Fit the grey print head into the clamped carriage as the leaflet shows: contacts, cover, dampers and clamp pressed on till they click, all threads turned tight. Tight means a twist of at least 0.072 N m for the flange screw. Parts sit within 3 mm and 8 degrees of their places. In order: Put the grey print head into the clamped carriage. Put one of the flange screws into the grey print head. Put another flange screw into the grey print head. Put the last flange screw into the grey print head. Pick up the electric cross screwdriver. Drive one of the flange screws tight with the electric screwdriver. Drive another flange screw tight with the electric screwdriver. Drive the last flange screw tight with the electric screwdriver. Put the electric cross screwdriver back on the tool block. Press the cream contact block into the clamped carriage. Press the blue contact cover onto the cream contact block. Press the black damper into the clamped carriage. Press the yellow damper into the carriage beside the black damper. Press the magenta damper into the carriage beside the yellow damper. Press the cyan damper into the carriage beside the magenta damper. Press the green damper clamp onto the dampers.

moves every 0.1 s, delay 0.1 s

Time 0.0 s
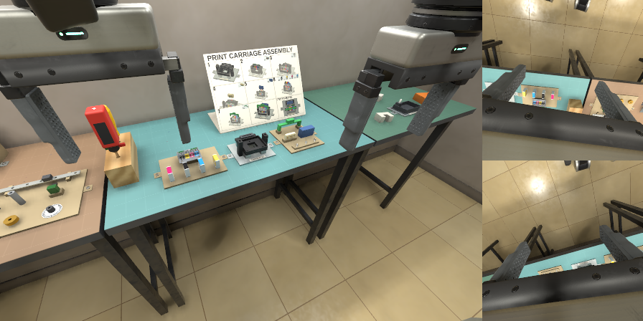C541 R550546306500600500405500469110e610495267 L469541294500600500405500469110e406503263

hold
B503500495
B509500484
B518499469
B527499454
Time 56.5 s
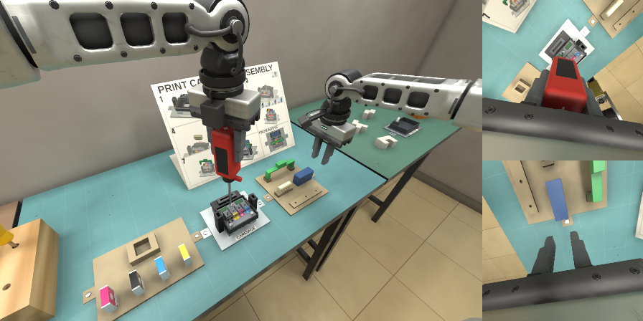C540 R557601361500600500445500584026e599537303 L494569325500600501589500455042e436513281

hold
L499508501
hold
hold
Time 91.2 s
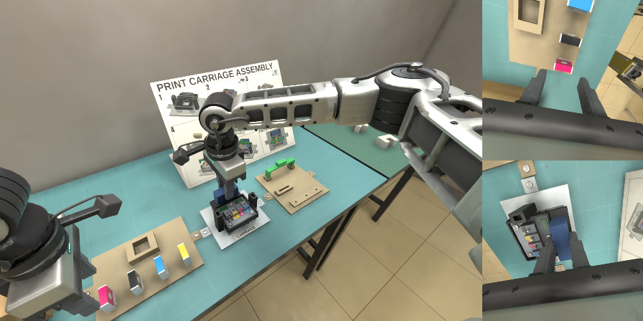C541 R491604330501600500445501583022e561538319 L440598274499600500555500417050e379526240

R501515500499500500500
R500516500
R500514500
R500509500
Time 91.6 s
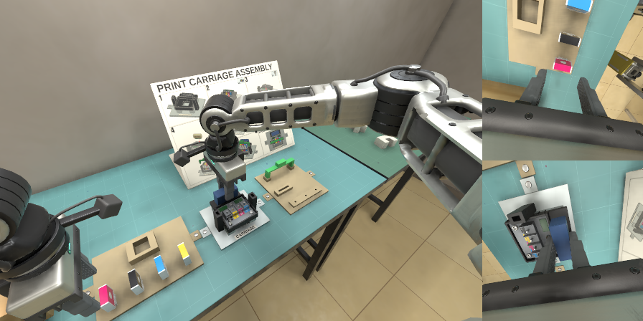C540 R490604331501600500445500583022e560538320 L440598275499600500555501417050e379526241

R500503500
R500500500
R500498500
hold
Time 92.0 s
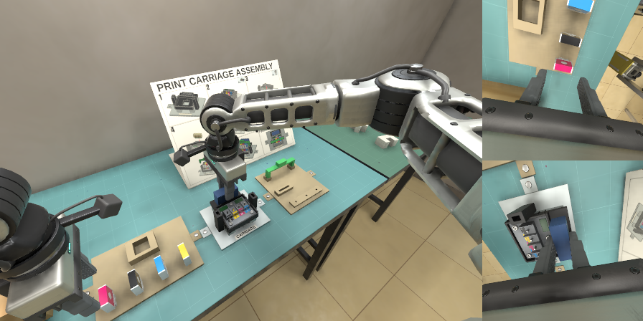C541 R491604330501600500445500583022e561538319 L440598274500600500555500417050e379526240

hold
R500500500500500500500
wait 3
R500500500500500500511
hold
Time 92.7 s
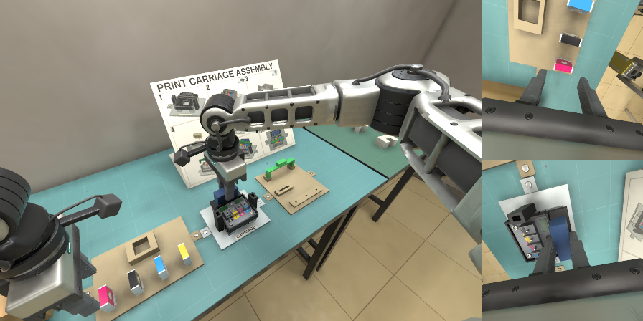C541 R491604330501600500445500583027e561538319 L440598274500600500555500417050e379526240

hold
hold
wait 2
R501484500 L503500502
R504469503 L506500504
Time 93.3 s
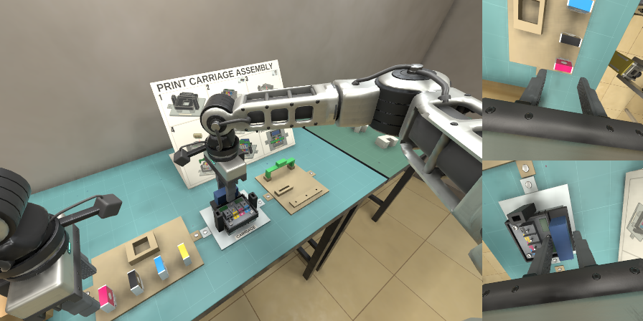C541 R491601330501600500445500583033e561537319 L441598275500600500555500417050e380526240

R516468513 L508500505
R529475522499500500500 L509501505
R538483528 L510501506
R541490530 L511501507
